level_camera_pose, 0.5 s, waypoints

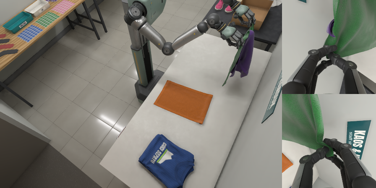R 508 906 883, 69 51 -51, 40 -86 -32, 0, tips 0 -9 143, 23 -5 144, 0 9 149, -23 -7 141. L 638 914 1081, 64 54 -54, -45 84 30, 0, tips 0 5 142, 23 11 141, 0 -13 150, -23 7 141. Base. Camera 2266, -12 84 53, 99 14 0
R627726471569551449540414468000t500500500i500500500m500500500r500500500 L659728520564554446455584530000t500500500i500500500m500500500r500500500 B500500500

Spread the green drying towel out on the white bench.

R628726470569551449540414468000t500518489i500493496m500481491r500499500 L660728520565553446455584530000t500483490i500501500m500522491
